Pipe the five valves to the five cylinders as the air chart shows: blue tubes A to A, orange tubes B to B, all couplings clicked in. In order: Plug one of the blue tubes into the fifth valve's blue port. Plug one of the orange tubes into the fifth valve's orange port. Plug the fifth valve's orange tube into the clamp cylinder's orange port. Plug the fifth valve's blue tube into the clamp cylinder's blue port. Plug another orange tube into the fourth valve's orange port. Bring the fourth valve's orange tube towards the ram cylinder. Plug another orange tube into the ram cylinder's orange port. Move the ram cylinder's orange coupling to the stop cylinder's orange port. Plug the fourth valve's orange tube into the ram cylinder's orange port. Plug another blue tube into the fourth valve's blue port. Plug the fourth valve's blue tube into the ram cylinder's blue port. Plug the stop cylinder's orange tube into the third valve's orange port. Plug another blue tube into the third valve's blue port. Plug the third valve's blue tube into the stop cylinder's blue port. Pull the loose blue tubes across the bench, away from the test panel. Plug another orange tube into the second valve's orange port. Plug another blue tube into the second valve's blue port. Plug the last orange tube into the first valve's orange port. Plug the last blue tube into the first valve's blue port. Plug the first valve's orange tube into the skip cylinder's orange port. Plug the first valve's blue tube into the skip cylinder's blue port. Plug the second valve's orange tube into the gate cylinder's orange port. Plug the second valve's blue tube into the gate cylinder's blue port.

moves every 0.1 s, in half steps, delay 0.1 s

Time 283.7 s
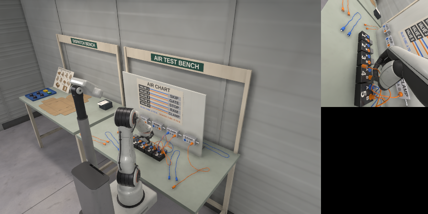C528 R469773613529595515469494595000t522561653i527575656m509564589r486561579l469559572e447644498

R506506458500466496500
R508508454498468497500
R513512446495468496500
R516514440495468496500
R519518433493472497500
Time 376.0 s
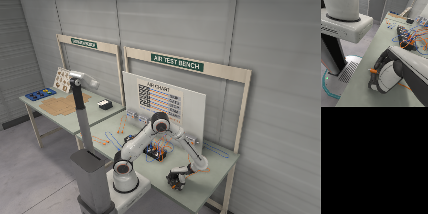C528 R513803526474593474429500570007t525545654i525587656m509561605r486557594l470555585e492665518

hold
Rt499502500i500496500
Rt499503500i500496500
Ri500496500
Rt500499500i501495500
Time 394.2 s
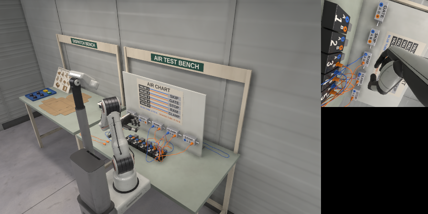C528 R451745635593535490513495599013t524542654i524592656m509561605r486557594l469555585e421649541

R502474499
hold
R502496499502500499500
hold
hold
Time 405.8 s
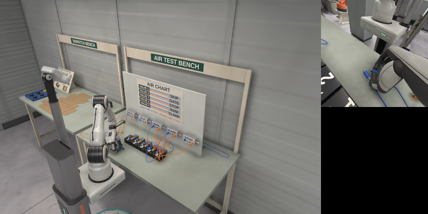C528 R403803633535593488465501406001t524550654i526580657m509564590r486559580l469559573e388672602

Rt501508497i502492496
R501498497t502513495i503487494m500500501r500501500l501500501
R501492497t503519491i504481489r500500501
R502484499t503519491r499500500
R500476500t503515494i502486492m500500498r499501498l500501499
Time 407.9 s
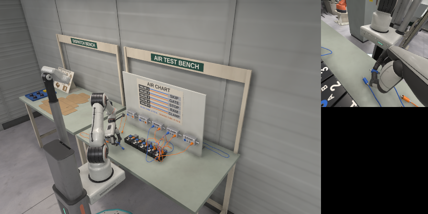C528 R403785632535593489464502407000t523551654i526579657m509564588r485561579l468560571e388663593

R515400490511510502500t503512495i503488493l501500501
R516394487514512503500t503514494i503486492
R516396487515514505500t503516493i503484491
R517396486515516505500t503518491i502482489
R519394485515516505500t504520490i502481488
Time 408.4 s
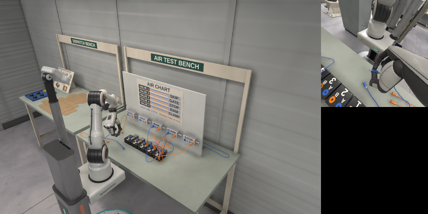C528 R407758630530595498455513412000t523551654i529579657m509564588r485561579l469560572e391651573

R521394484515516505500t505521489i501480487
R521396484517518504500
R521396484517518504500
R522396483518518505500
R525396484519518504500
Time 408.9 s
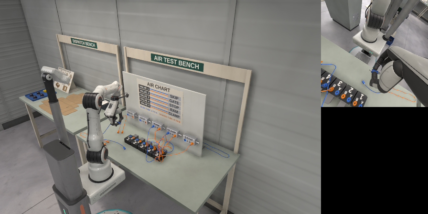C528 R411730627527596510441524423000t523551654i526578657m509564588r485561579l469560572e391645552

R524396482522520505500
R524398482520520506500
R526398481522520505500
R529398481523522506500
R529400479526524507500
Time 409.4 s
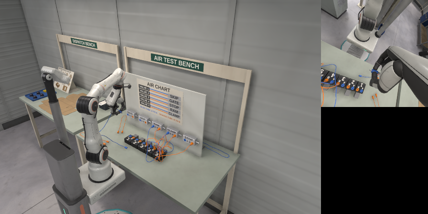C528 R417702623525593526427536442000t523551654i526578657m509564588r485561579l469560572e388643536

R529406479525524505500
R529410479525522505500
R531414478525522505500
R534420475525524505500
R537422473526524507500
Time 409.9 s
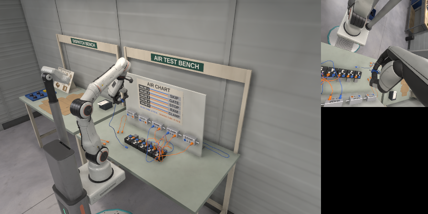C528 R425676618526587543415541468000t523551654i526578657m509564588r485561579l469560572e383644527

R539428472528522506500
R541432471527522504500
R543436467527524504500
R546438465525524505500
R551444462525524505500
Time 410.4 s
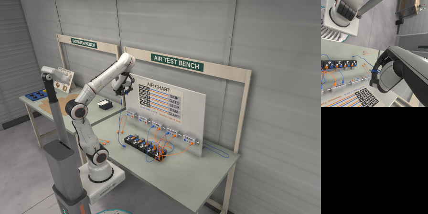C528 R436657611531576557408540497000t523551654i526578657m509564588r485561579l469560572e376645526

R558448460527524504500
R562452455527524504500
R562456452527524504500
R567460449527524504500
R574464445525524505500
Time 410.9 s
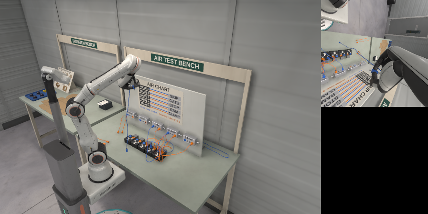C528 R451643600540562567408531526000t523551654i526578657m509564588r485561579l469560572e372645532

R580470443525524505500
R582474439525524505500
R585478436525524505500
R583482437524524504500
R583488437521522503500
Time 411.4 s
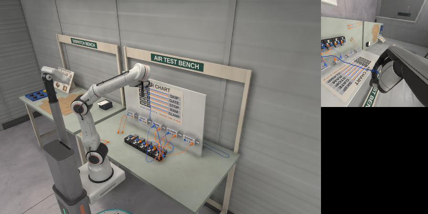C528 R471635586549550571414517548000t523551654i526578657m509564588r485561579l469560572e380644537

R581490438521520503500
R576494444519518504500
R562496452516516502500
R548498464510512501500
R535498473507508500500
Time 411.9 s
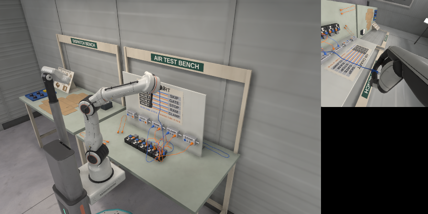C528 R493632570559539571423503563000t523551654i526578657m509564588r485561579l469560572e392643535

R521498484504506499500
R511498491t505519490i504482489
R503498498502504499500t505516493i503485492
Rt504512495i502489494m500500499l500500499
Rt504510496i502491496
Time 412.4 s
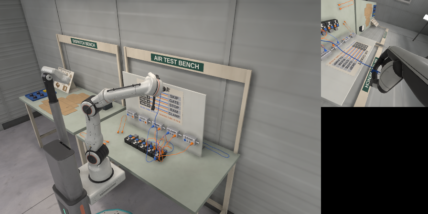C528 R497632566561537570425500566000t523551654i526579657m509564588r485561579l469560572e395644534

Ri502491495
Rm500500501l501500501
hold
R498500501
R497500502
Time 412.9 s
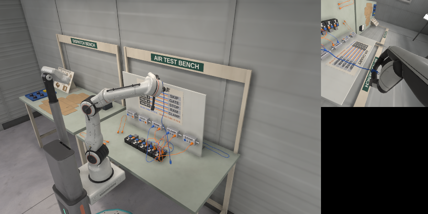C528 R497632566562537569425501566000t524551654i526579657m509564589r485561579l468560572e395644534

hold
hold
hold
hold
hold
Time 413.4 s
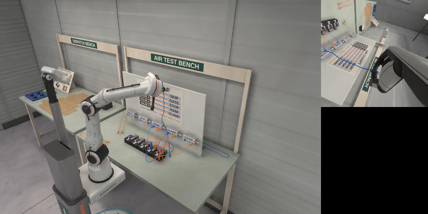C528 R497632567562537569425501566000t524551654i526579657m509564589r485561579l468560572e394644534

hold
hold
hold
hold
hold
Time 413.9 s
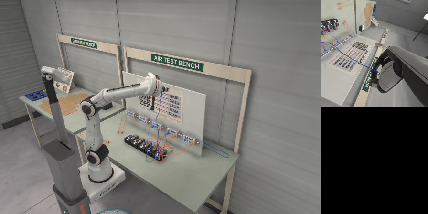C528 R497632567562537569425501566000t524551654i526579657m509564589r485561579l468560572e395644534

hold
hold
hold
hold
hold
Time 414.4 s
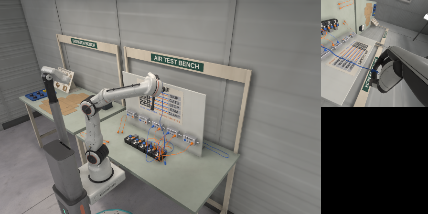C528 R497632567562537569425501566000t524551654i526579657m509564589r485561579l468560572e395644534

hold
Rt502510496
hold
hold
hold
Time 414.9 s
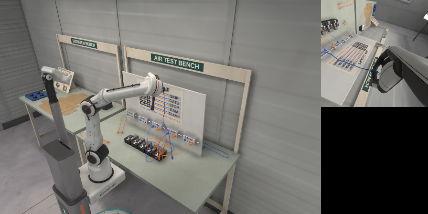C528 R497632567562537569425501566000t524551654i526579657m509564589r485561579l468560572e395644534

hold
hold
hold
R496516505497500507500
R495534510495502515500
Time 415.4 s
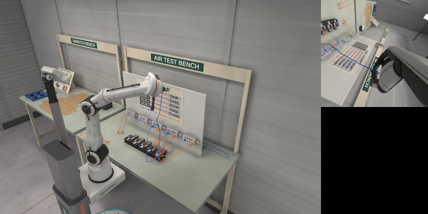C528 R497633567562537569425500566000t524551654i526579657m509564589r485561579l468560572e395644534

R493554519494504520500
R489568526493506526500t502512495i502488493
R482578535491506530500t503514494i503486492
R478584543492506532500t503516492i503484490
R473582551494506530500t504518492i503482489
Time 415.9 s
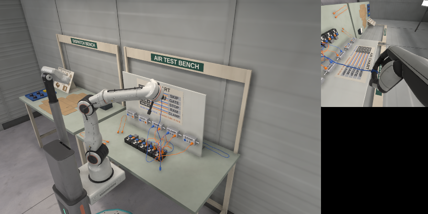C528 R494651573554555564430488570000t523551654i528579657m509564589r485561579l468560572e390643536

R470580557494504530500t503520490i502480487
R468574561494504528500t504521489i504480487
R468572564496504527500
R466568565496506524500
R465572568496506524500
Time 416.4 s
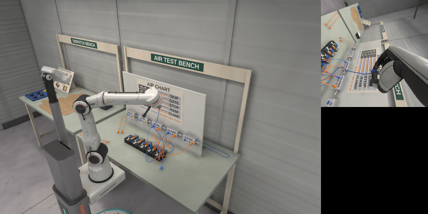C528 R485673589540571558438474574000t523551654i526579657m509564589r485561579l468560572e383643537

R465570568497506521500
R467572567496506519500
R467574567496508519500
R469574566495510518500
R472574563494514513500
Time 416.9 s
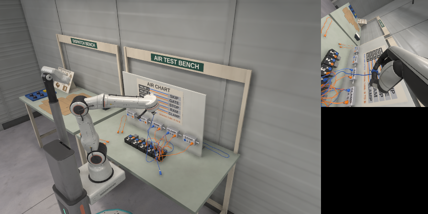C528 R477692606529580553449467579000t523551654i526579657m509564589r485561579l468560572e378644535

R472580563493516512500
R473582558494520509500
R475582557494524506500
R477576553495528503500
R481572551496528501500
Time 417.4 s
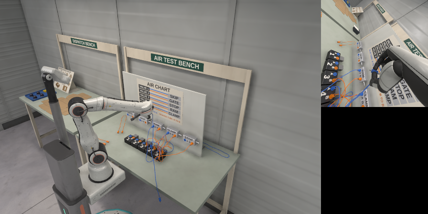C528 R470715622527587542467468589000t523551654i526579657m509564589r485561579l468560572e375644531

R484566546499530498500
R487562542498530497500
R487558535497530495500
R489554531496530493500
R490552528493530493500
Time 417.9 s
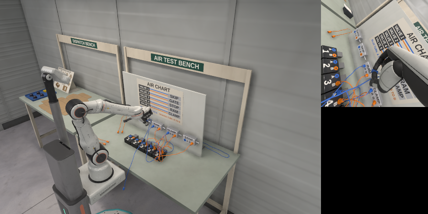C528 R467735635537589526495473596000t523551654i526579657m509564589r485561579l468560572e375645527

R489550524492528491500
R490544521492528488500
R490540518490528488500
R486538511487526487500
R482538509485524484500
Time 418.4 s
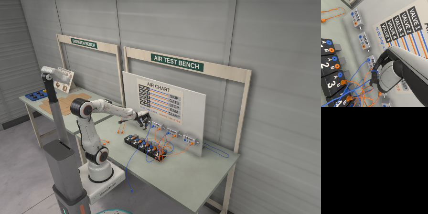C528 R465749640549587506519482596000t523551654i526579657m509564589r485561579l468560572e383644528

R480538506484520479500
R481540503482518476500
R481540500481516474500
R484538501481510471500
R486536500482504469500
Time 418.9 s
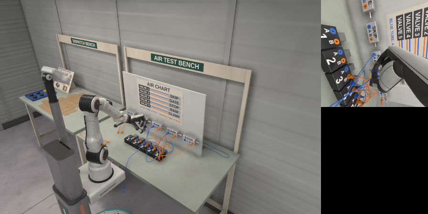C528 R461759640564575483534492594000t523551654i526579657m509564589r485561579l468560572e390643541

R488532500484500468500
R489528502485498467500
R492526503487496465500
R494524502490494470500
R494520502491492475500
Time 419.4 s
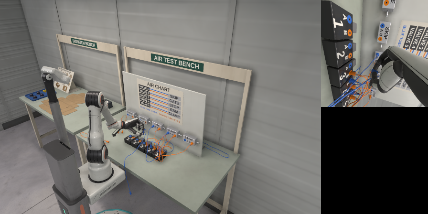C528 R459766640584549475531494595000t523551654i526579657m509564589r485561579l468560572e391647562

R497514499494494480500
R499510498496496486500
R501506497497498492500
R499502498t505519491i504482489
R499500498499500498500t504515493i503486492m500500499l500500499
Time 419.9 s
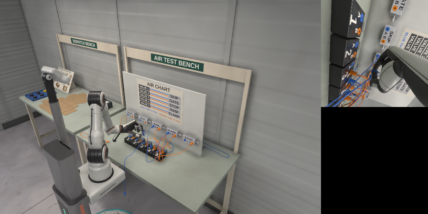C528 R458768641590536477527494596000t523551654i526579657m509564589r485561579l468560572e391652574

Rt503510495i502490494m500501498r500501498
Rt503509496i502491495m500500499r500501499
Rl501500500
Rm500499501r500500501l501500501
hold
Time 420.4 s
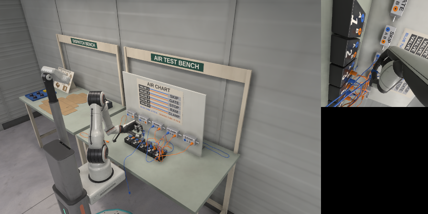C528 R458768641591535477527495596000t524551654i526579657m509564587r486562578l468560571e390652574

R502498496
R504498495
hold
hold
hold
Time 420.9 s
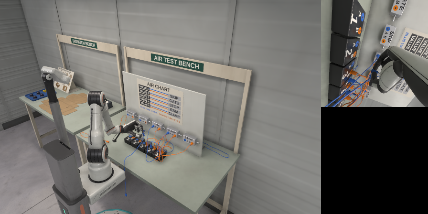C528 R459768640591535477527495596000t524551654i526579657m509564588r486562579l468560572e391652574

hold
hold
hold
hold
hold
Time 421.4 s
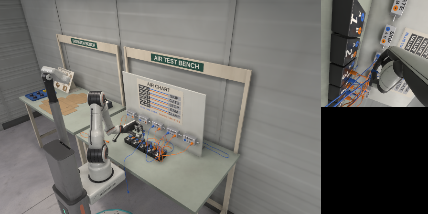C528 R459768640591535477527495596000t524551654i526579657m509564588r486562579l468560572e391652574

hold
hold
hold
hold
R501512497502500499500
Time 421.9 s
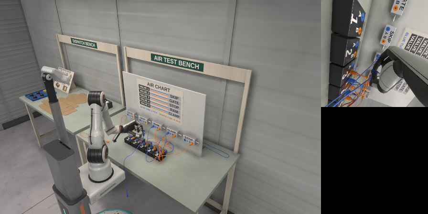C528 R459768640591535477527495596000t524551654i526579657m509564588r486562579l468560572e391652574

R501528497501500497500
R499548498499500496500t503511495i502489494m500500501
R499558498499498496500t503513494i502487493
R501554497t502511495i501489494
R501540497t502513494i502488493
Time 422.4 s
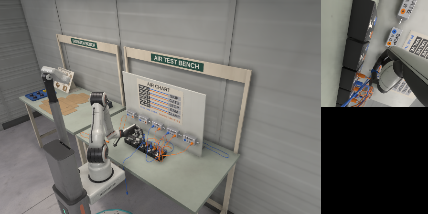C528 R458779641592533477526494596000t524551654i526579657m509564589r486562579l468560572e391658585

R499528496500500500500t503515493i503486492
R499518496t503517492i503484490
R501512497t503513494i503487493m500500499
R502510499t503511495i502490494
R502508499t503509496i502491495
